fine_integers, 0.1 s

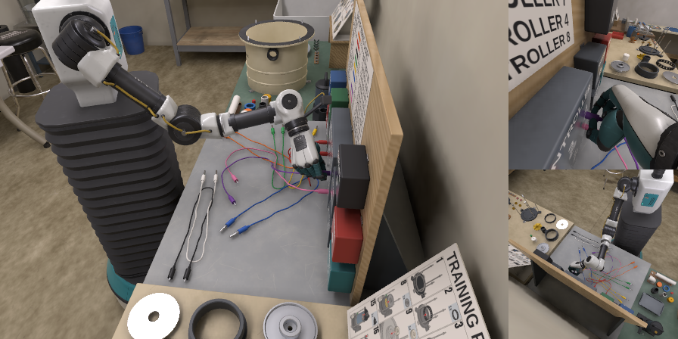R 595 -442 927, 48 -19 -86, -36 -93 0, 2, tips 16 34 106, 18 56 110, 7 46 63, -10 43 55, -22 42 50. Base. Camera 291 -1142 1583, 12 76 -64, 98 -19 -5
59509,-44232,92738,28866,-5327,7942,186,1552,3367,10649,1831,5552,10998,671,4553,6265,-983,4321,5521,-2174,4239,5046,0,0,0

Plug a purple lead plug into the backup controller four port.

60002,-44313,92880,28879,-5287,8005,55,1867,4803,9755,2281,3654,9696,672,4553,6277,-1022,4371,5514,-2134,4240,5057,15,-4,2
